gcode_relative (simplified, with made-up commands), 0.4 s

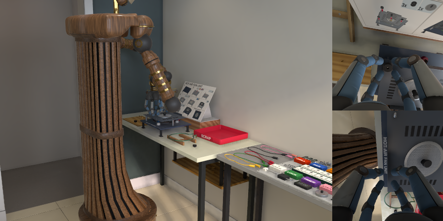R 336 -20 163, 0 0 -100, 63 -78 0, 36, tips 0 -28 179, 27 0 179, 0 28 179, -27 0 178. L 570 119 136, 0 0 -100, 75 -66 0, 39, tips 0 29 179, 30 0 179, 0 -30 178, -29 1 178. Base. Camera -1232 -2185 789, 60 77 -22, 79 -61 0

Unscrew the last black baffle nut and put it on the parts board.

T1 G91 G1 X0.0 Y0.0 Z0.0 A0.0 B0.0 C0.0 S35.8
T2 G91 G1 X-0.1 Y-0.5 Z0.6 A0.0 B0.0 C-7.7 S9.4
T2 M100 (thumb) 0.0 -11.1 0.2
T2 M100 (index) -9.1 0.0 0.6
T2 M100 (middle) -0.1 9.0 1.2
T2 M100 (ring) 8.1 -0.5 1.2
